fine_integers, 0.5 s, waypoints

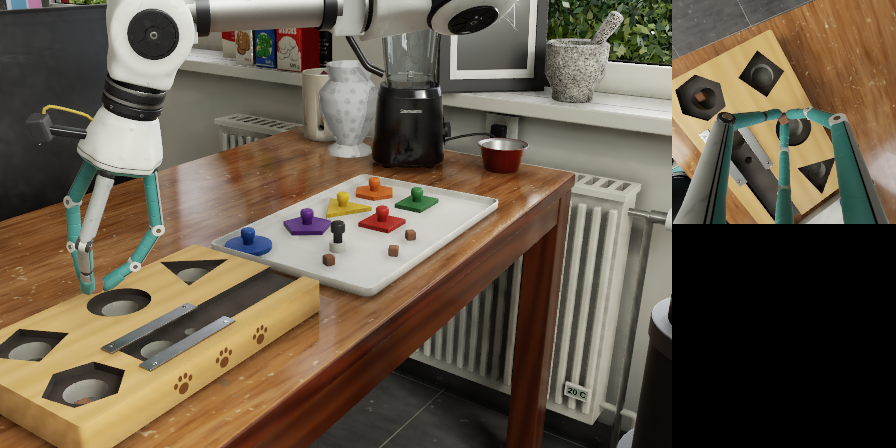R 609 158 88, 28 16 -95, 54 -84 2, 11, tips 0 -11 199, 8 5 199, -13 8 199. Base. Camera -46 581 430, 56 -75 -35, -80 -60 0
60893,15826,8846,-29024,-8650,-4853,1094,0,-1064,19911,829,545,19858,-1268,811,19922,0,0,0

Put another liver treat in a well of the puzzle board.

61731,24023,5204,-28532,-9270,-4800,30,-100,35,19514,72,47,19605,29,-388,19321,0,-10,0
